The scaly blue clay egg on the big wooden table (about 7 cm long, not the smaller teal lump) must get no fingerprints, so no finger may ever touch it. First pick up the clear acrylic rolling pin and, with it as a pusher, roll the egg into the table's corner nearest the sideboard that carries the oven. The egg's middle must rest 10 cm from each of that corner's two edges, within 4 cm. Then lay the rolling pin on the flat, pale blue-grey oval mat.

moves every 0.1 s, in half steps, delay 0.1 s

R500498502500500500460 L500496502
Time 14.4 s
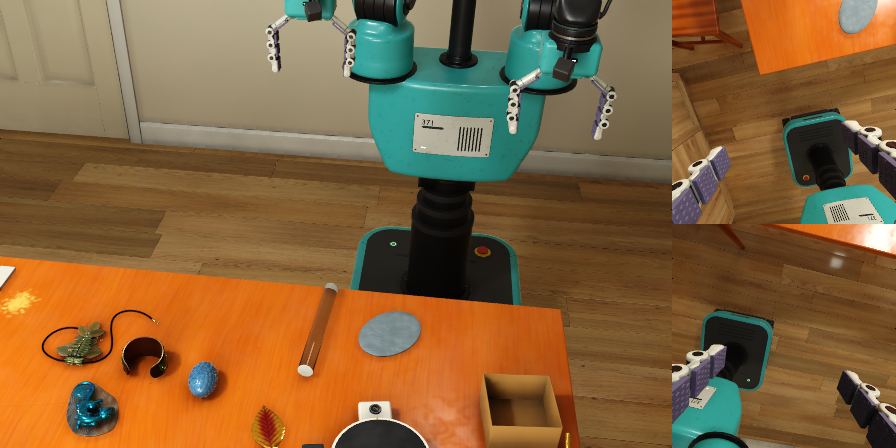C536 R489655575500600500401500514116e527563670 L586655521500600500401500513116e607568623

R503504492498500500460 L504496501498492498500
R505516475496500501460 L512494500495482497500
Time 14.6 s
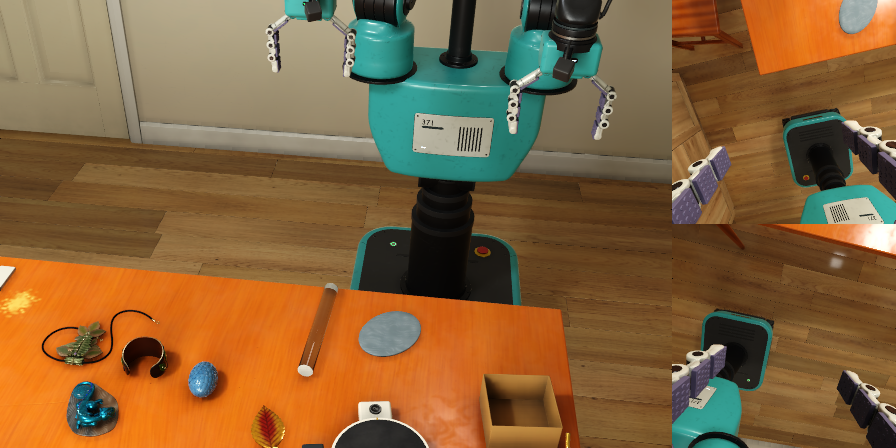C536 R489655575500600500401500514112e527563670 L586655521500600500401500513116e607568623

R507536447492502501460 L522492499491464493500
R511556420488502502472 L534490497486446490500
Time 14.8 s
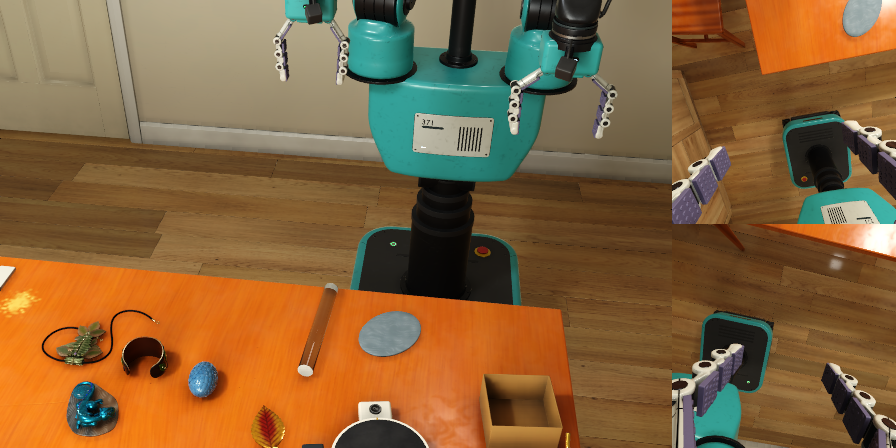C536 R489657572500600499401500514072e526563667 L588655521502600498400502506116e607568624

R513574393484504502500 L544488494482432486500
R517586376482502503500 L550488493480420485500
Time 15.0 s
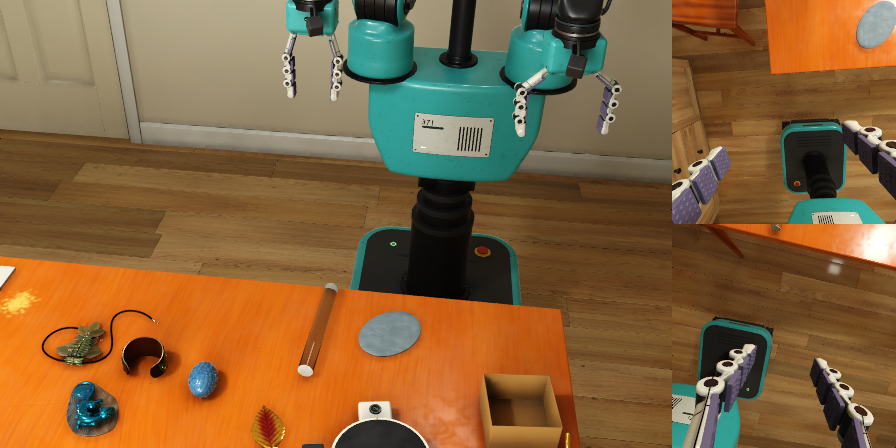C536 R490662564499600495401500514064e523563661 L591654520505600495401505489116e608567626

R517594364480504503500 L554486494477414483500
R519598360478504503500 L554486494477412483500
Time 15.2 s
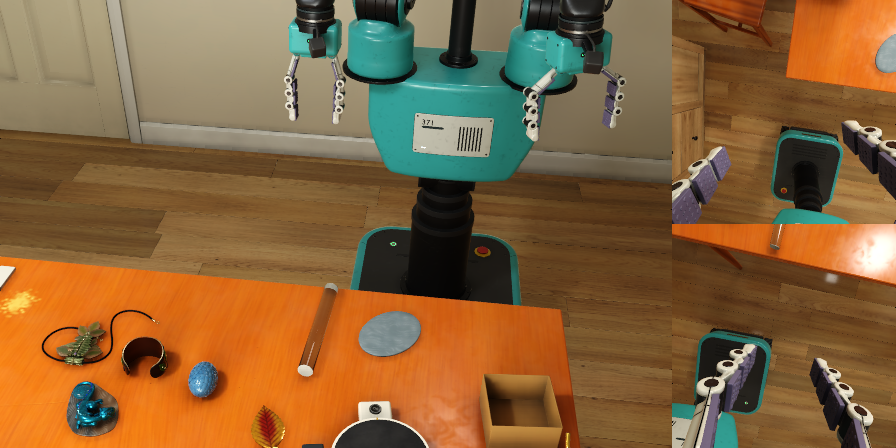C536 R491670554498600491401500515064e521564651 L595654519511599491406508466116e608567627

R518600356478504503500 L554484494477410483500
R518600356476504503500 L554484494477410483500
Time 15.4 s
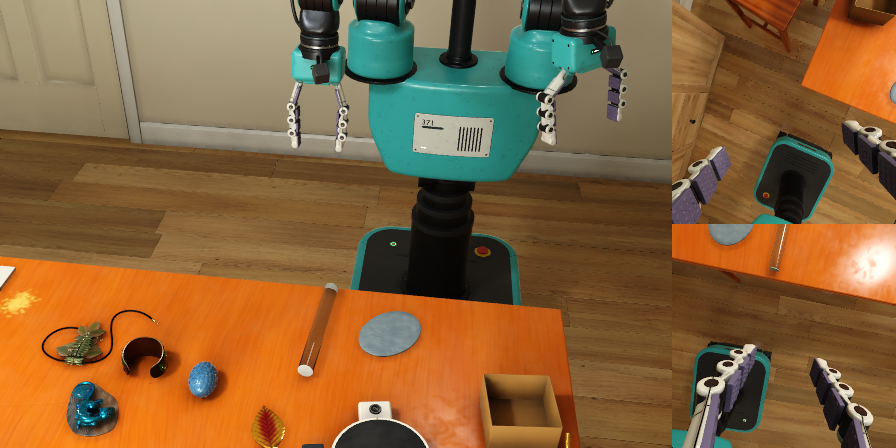C536 R492676545498599487401500516064e519565646 L598653519516598489414509450116e608567628

R518600356476504503500 L556484494477410481500
R518600356477504505500 L556484496477410481500
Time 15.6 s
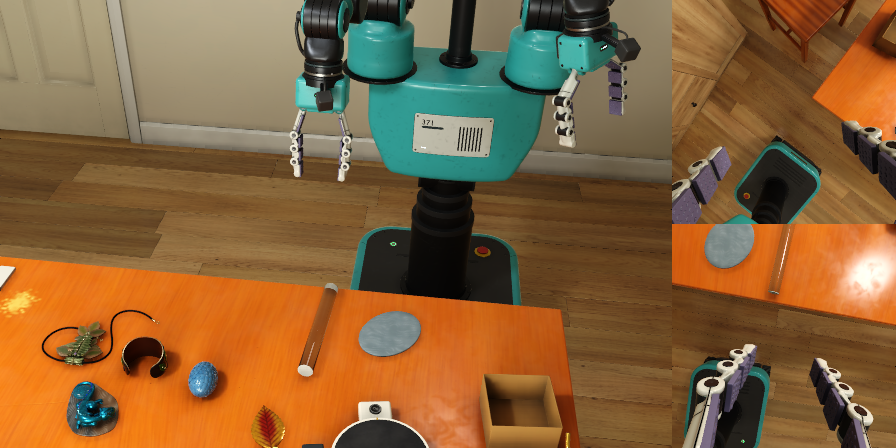C536 R494684534497598481402500517064e517568636 L602652518523597488429509430116e608567628

R517602360478502505500 L554486496477414481500
R515604367478502503500 L548486497479420483500
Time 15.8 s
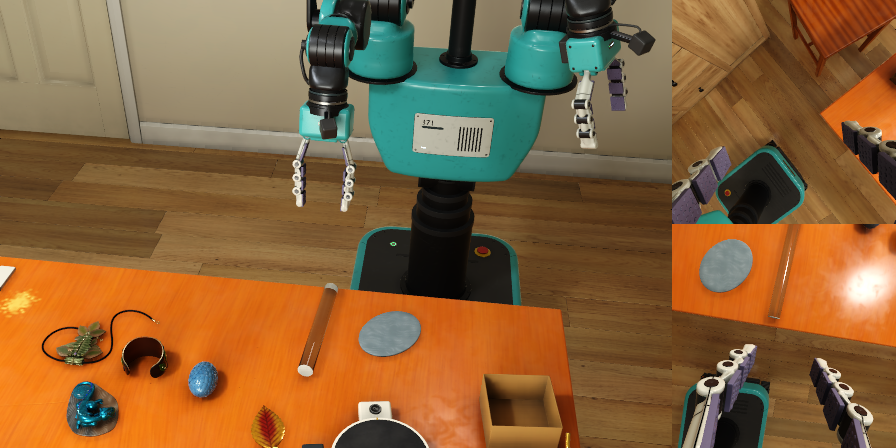C536 R495694520495596474402499519064e516576620 L607651518533594490453506412116e608567627

R512604385482502503500 L540488498482434486500
R507602408486502502500 L530490500486450490500
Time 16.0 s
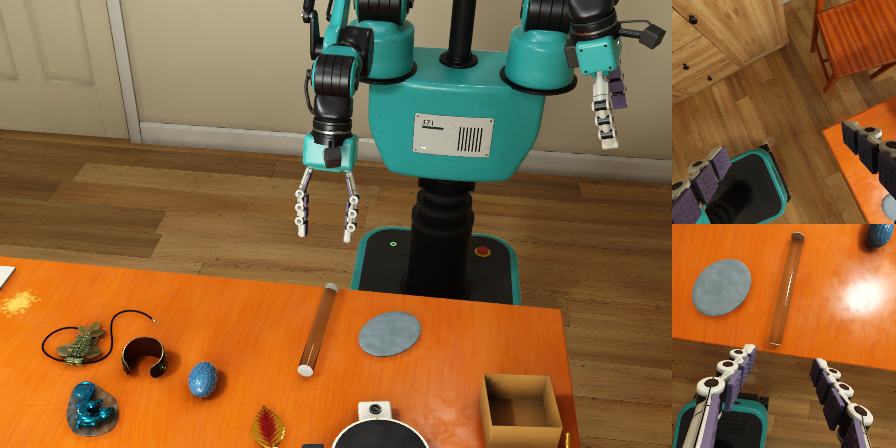C536 R496702510494595469402500519064e515582611 L611650517538592492472503404116e607568625

R503590437 L520492501491466493500
R500572460
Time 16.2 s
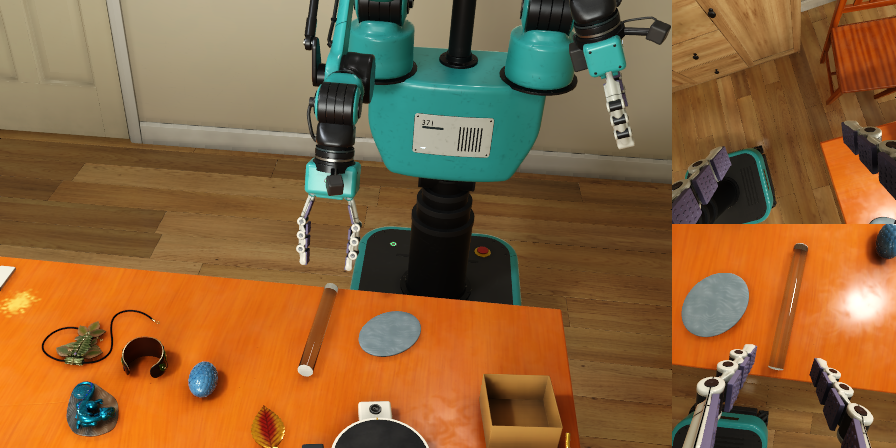C536 R497710504493594467402500520064e515588604 L612650517541591494483501401116e607568624

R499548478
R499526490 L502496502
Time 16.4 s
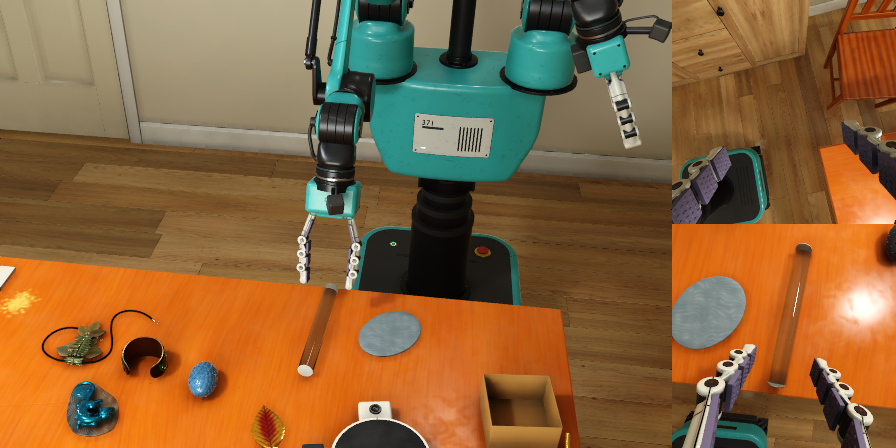C536 R497715502493594466402500520064e514592600 L613649517542591494487500401116e607568623

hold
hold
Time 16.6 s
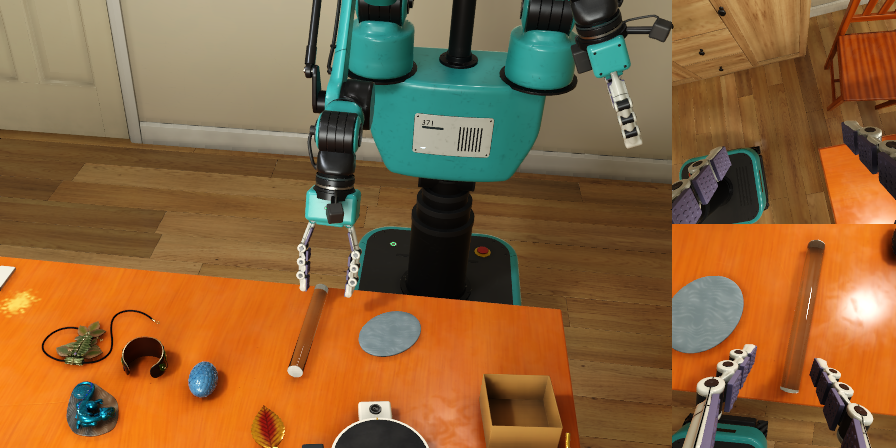C536 R497717501493594466402500520064e514593599 L613649517542591494487500401116e607568623

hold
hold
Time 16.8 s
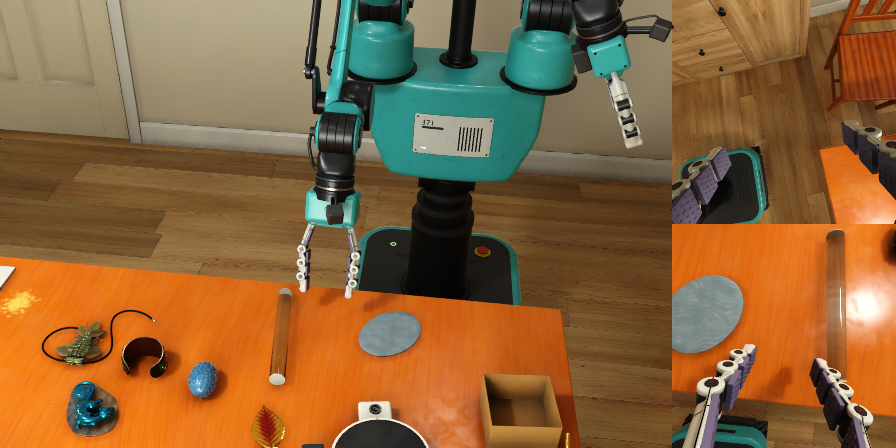C536 R497717501493594466402500520064e514593599 L613649517542591494487500401116e607568623

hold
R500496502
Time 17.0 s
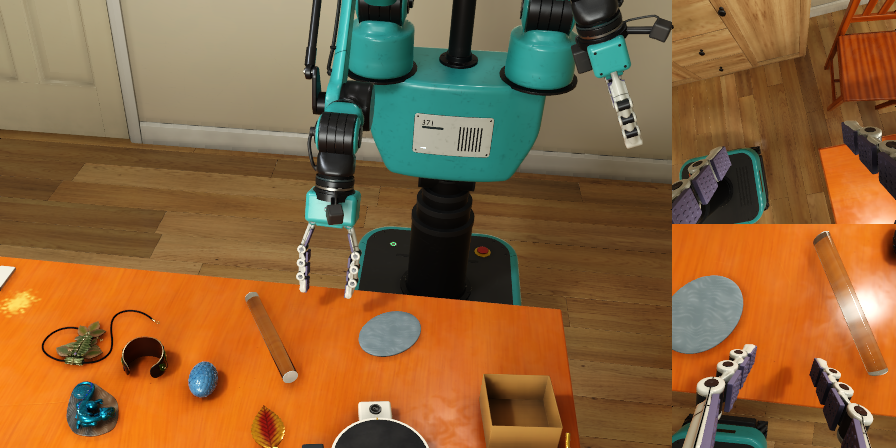C536 R497717501493594466402500520064e514593599 L613649517542591494487500401116e607568623

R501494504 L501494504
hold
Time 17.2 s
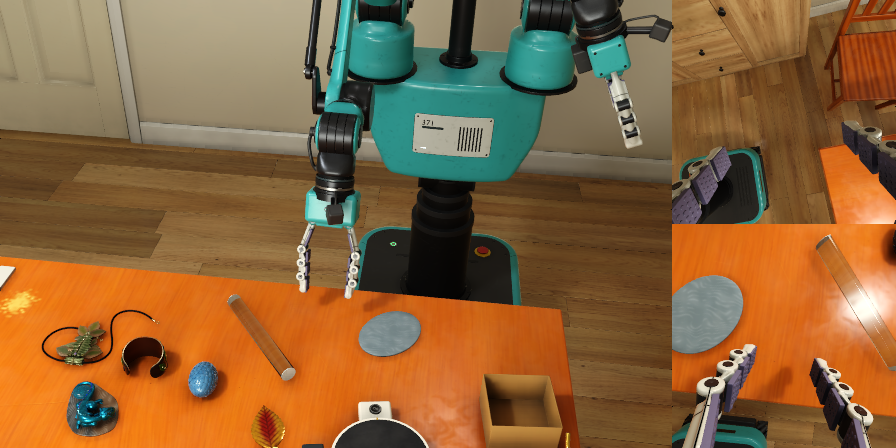C536 R497717501493594466402500520064e514593599 L613649517542591494487500401116e607568623

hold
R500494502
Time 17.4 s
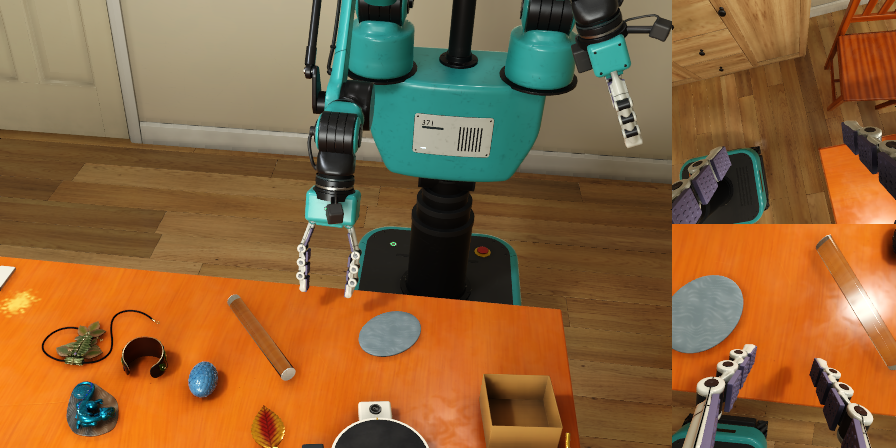C536 R497717501493594466402500520064e514593600 L613649517542591494487500401116e607568623

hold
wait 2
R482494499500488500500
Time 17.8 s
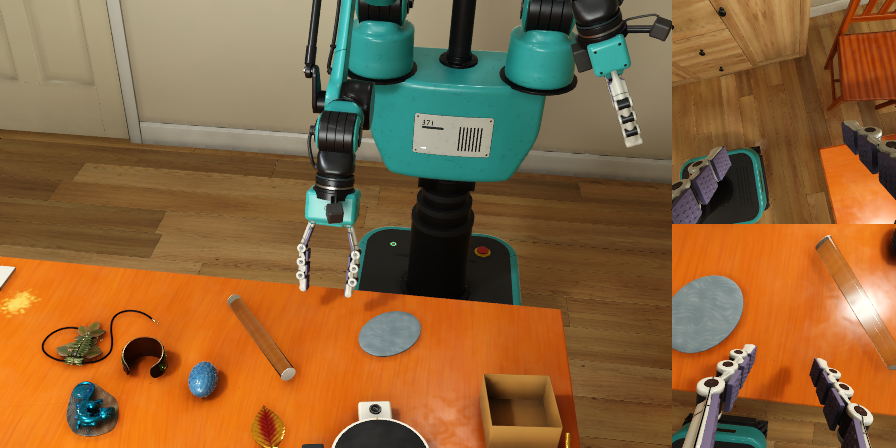C536 R497716501493594466402500520064e514593600 L613649517542591494487500401116e607568623

R461492493500474500500
R427488486500454500500
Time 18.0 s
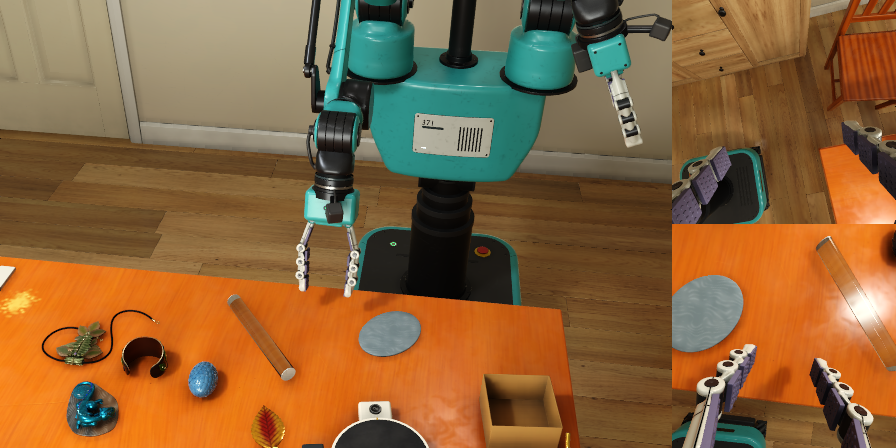C536 R495716501494594466401500515064e513593600 L613649517542591494487500401116e607568623

R402488482500438500500
R386490478500430500500
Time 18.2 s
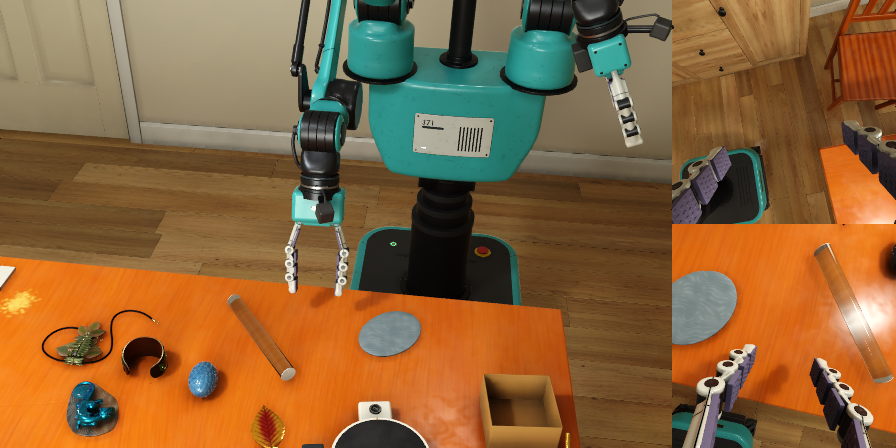C536 R488715499499594466400500500064e508594600 L613649517542591494487500401116e607568623

R378494477500428500500
R380500479498432498500
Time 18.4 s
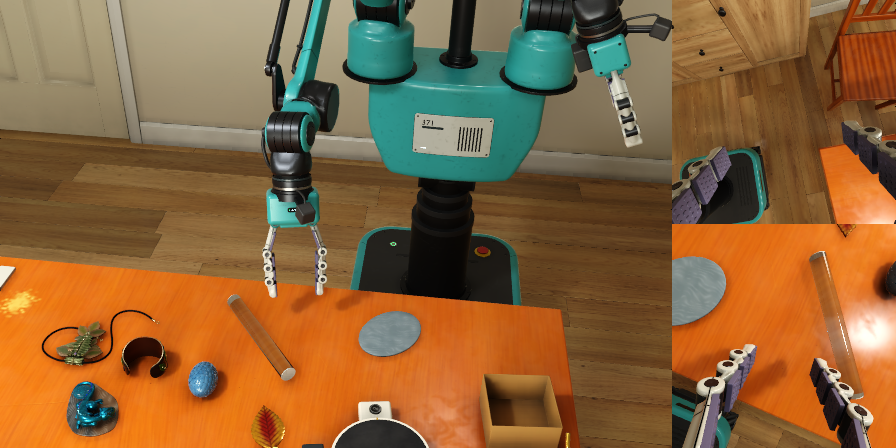C536 R481715498505594467401500486064e505596599 L613649517542591494487500401116e607568623

R386504480498438500500
R405506485498448500500
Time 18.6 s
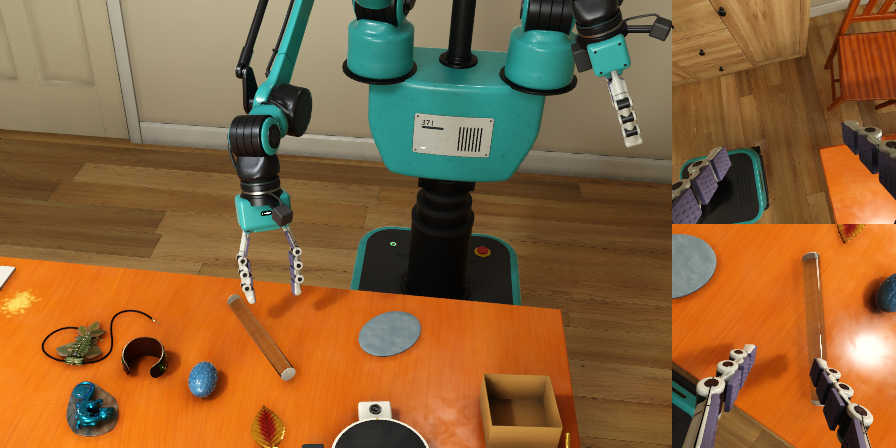C536 R470716496512594468407500464064e496602597 L613649517542591494487500401116e607568624

R428506488498460500500
R457502494
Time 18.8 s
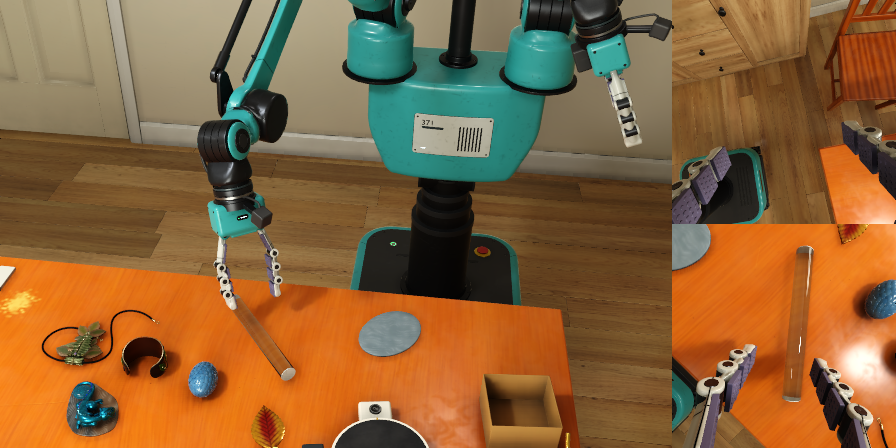C536 R463716494516594470412500453064e492607596 L613649517542591494487500401116e607568624

hold
hold
